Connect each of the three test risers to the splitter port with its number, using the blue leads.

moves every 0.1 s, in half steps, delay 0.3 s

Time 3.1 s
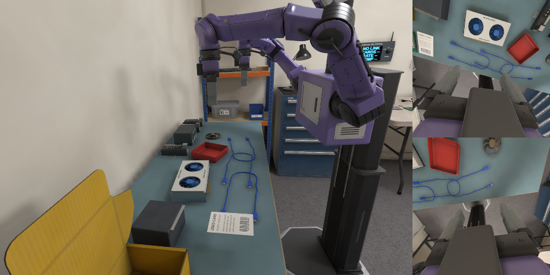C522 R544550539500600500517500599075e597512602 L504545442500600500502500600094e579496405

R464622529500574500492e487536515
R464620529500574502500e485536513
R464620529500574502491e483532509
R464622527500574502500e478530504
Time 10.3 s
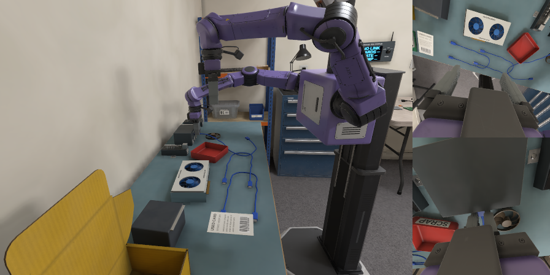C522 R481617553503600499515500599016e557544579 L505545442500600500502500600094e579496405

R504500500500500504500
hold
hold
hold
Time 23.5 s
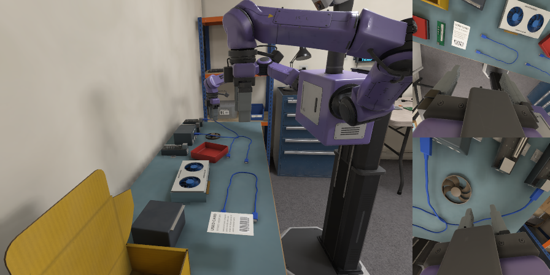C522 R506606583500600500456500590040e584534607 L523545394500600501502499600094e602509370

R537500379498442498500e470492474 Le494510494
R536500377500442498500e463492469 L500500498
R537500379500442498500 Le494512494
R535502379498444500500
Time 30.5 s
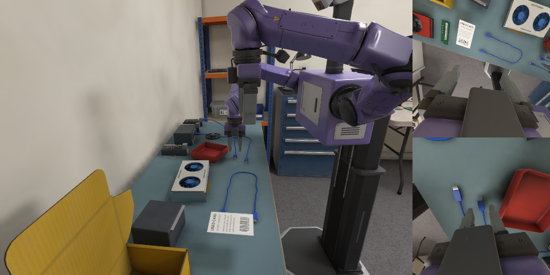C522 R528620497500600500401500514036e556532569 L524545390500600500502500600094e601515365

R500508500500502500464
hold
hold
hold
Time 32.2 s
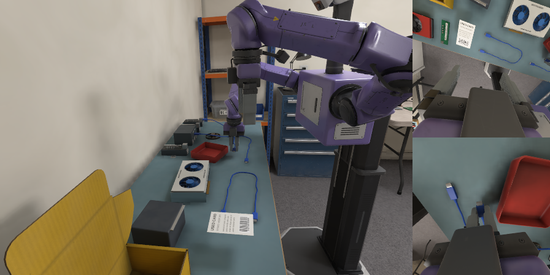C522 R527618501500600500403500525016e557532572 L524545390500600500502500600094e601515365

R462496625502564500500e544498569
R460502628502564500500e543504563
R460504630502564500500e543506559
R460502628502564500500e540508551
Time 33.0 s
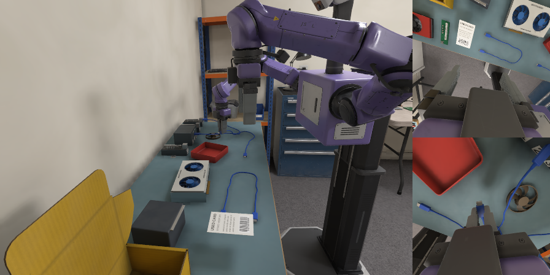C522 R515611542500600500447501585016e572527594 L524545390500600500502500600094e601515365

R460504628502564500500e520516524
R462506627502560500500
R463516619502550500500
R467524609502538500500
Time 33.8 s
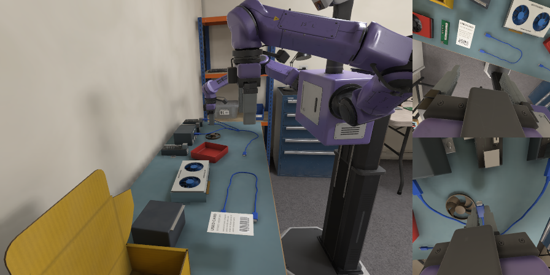C522 R502614585501600500513500599016e579532603 L524545390500600500502500600094e601515365

R498502502
hold
hold
hold
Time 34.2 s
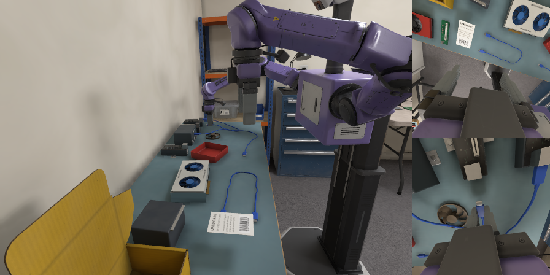C522 R500617590501600500516500599016e578534603 L524545390500600500502500600094e601515365

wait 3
R484498505
R467498511
R453498512500500498500e462518471
R452500508
R462500505500500498500
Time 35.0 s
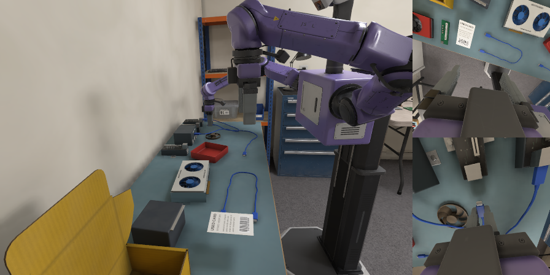C522 R499617590501600500516500599016e577534602 L524545390500600500502500600094e601515365

R474498504
R482498503
R484498503
R484500503
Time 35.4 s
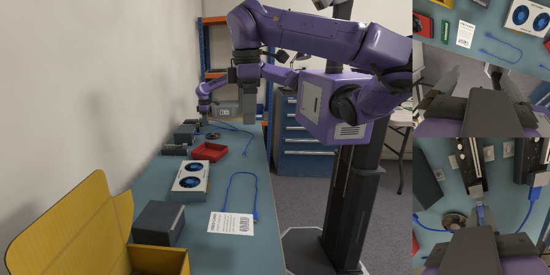C522 R491617592502600500516500599016e571537597 L524545390500600500502500600094e601515365

R480500504
R476498504
R470498504
R472498506
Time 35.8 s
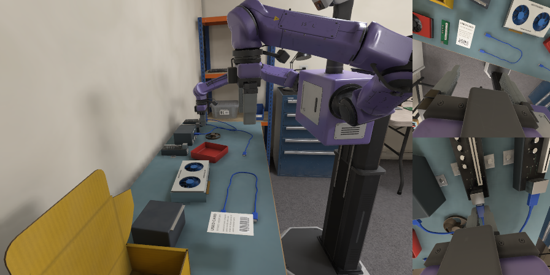C522 R489617593503600500516500599016e568539594 L525545390500600500502500600094e601515365

hold
R490498503
R498498500 L494502500
R502498500 L494502502
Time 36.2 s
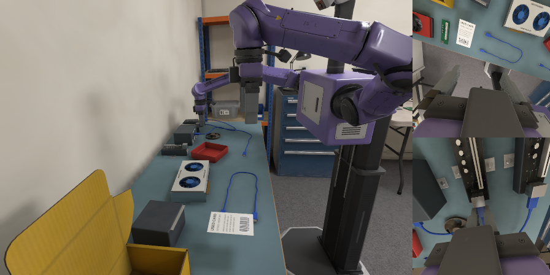C522 R487617593504600499516500599016e565541591 L525545390500600500502500600094e601515365

R506498500
hold
hold
hold
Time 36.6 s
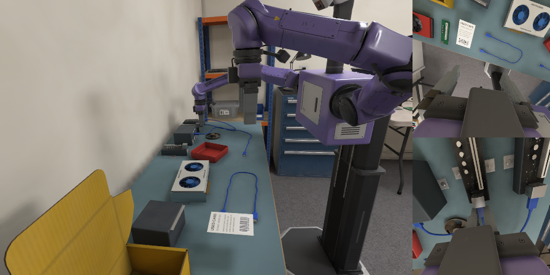C522 R487617593503600500516500599016e566539593 L525545390500600500502500600094e601515365

R502498500
hold
hold
hold
R506498500500500500514
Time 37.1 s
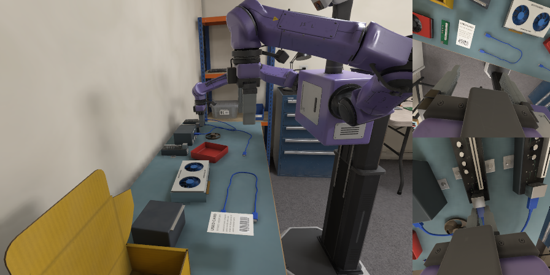C522 R487617593502600500516500599016e567539593 L524545390500600500502500600094e601515365

hold
R506498500
R504498500500500502500
R506490500
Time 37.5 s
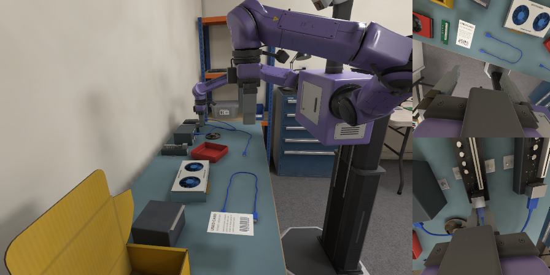C522 R487617593502600500516500599024e567539593 L524545390500600500502500600094e601515365

R510478495500500502505
R521458482500492502500
R533448463500482502505 L502500498
R547452440500470500500 L500500498
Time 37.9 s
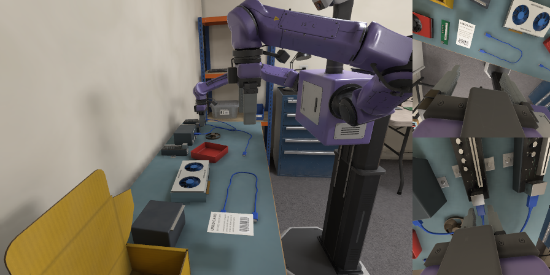C522 R488616593501600500516500599030e568538595 L524545390500600500502500600094e601515365

R554466417500458500500e536472523
R558482401500450498500e529480518
R560492391500444498500e521488512 L500500502
R561498389500444498500
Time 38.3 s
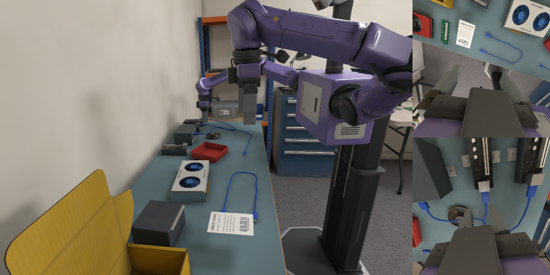C522 R493609587499600500507500600040e574532598 L525545390500600500502500600094e601515365

R561500389500444500500
R561500389498444500500
R561500389498442498500
R561500389498444498500e487492485
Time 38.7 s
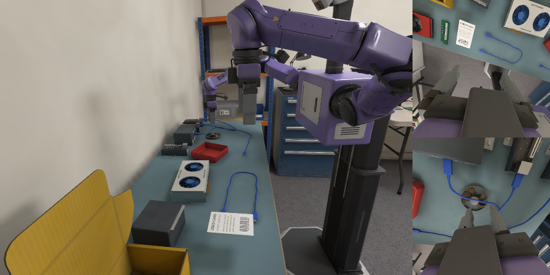C522 R503606569500600500476500597040e578529600 L524545390500600500502500600094e601515365

R561500389500444498500e480494479
R561500389500444500500e478494476
R561500389500444500500e473490468
R561500389498444500500
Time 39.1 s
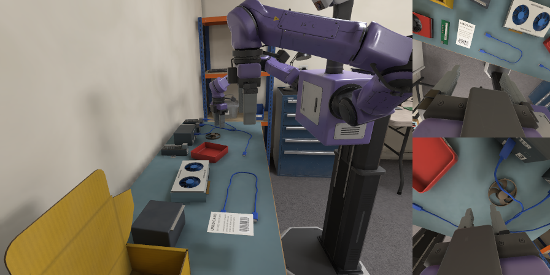C522 R514606550500600500444500583040e577526599 L525545390500600500502500600094e601515365

R561500389498444498500
R560502391498446498500
R560508393500450498500e459496441
R554520399500462500500e457504437
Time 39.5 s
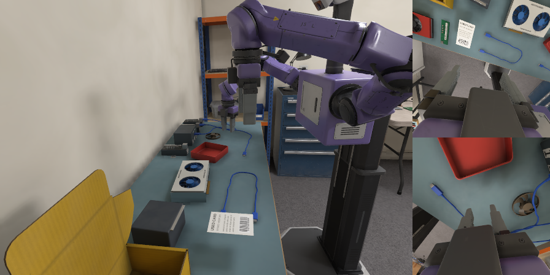C522 R524606530499600500419499559040e573525593 L524545390500600500502500600094e601515365

R549532410500472500500
R537536433498486500500
R525532456
R512520479
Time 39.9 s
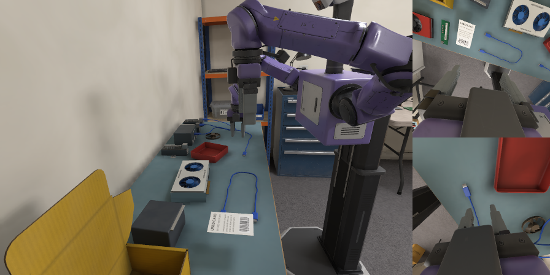C522 R535608511500600501405500532040e566523583 L525545390500600500502500600094e601515365

R505508492
hold
hold
R500500500
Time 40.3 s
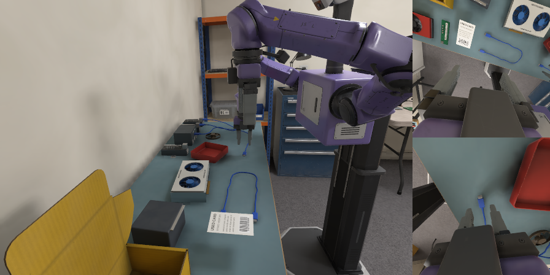C522 R540613501500600500403500526040e561524575 L524545390500600500502500600094e601515365

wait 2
R500516504
R501532510500500500496
R503556514e488530503
R503566516e486538503
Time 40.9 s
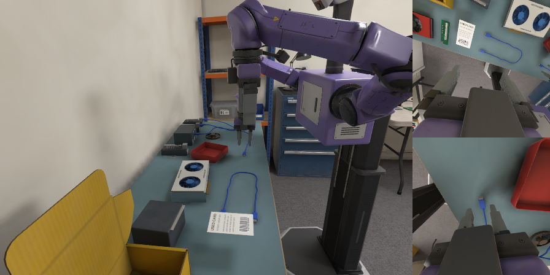C522 R540614501500600500403500526040e561524575 L524545390500600500502500600094e601515365

R503560510
R500542506 L500500500
R500522500
R500508500500498500464
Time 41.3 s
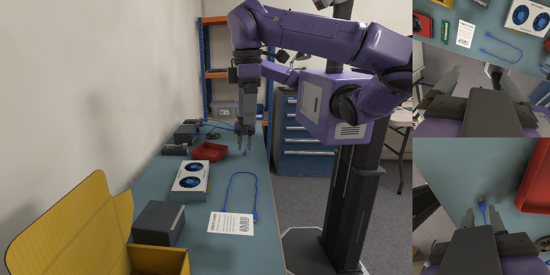C522 R540621503500600500403500526036e559529576 L525545390500600500502500600094e601515365

hold
hold
hold
hold
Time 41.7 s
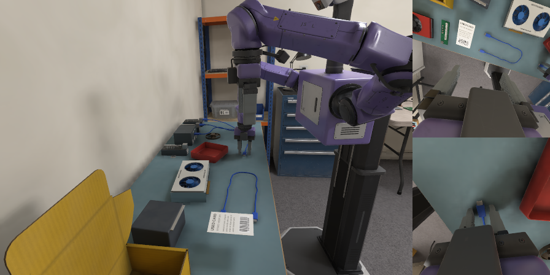C522 R540627504500600500403500526024e558531575 L524545390500600500502500600094e601515365

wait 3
R500498500
R500488502500502500500
R496474502500508500500
R487448511500524500500
R474428520500542500500e526460518
